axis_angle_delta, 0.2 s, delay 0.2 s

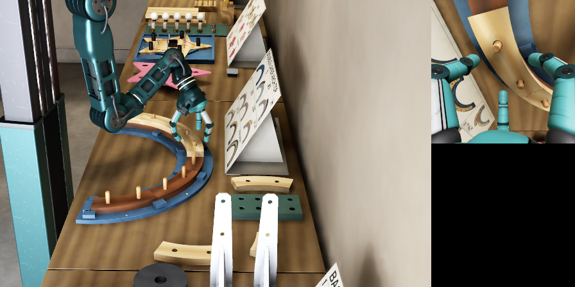R 325 186 918, 7 4 -100, -83 55 -4, 85, tips 0 -50 152, 46 26 152, -43 25 152. Base. Camera 635 -1575 1788, -12 88 -45, 99 15 2

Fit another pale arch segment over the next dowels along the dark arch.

position: 1.3 -7.5 2.4; rotation: 0.01 0.10 -0.99 7.5; gripper: 10.1; thumb: 0.0 -0.9 0.0; index: 0.5 0.3 0.0; middle: -0.8 0.4 0.0
base: 0.0 0.0 0.0
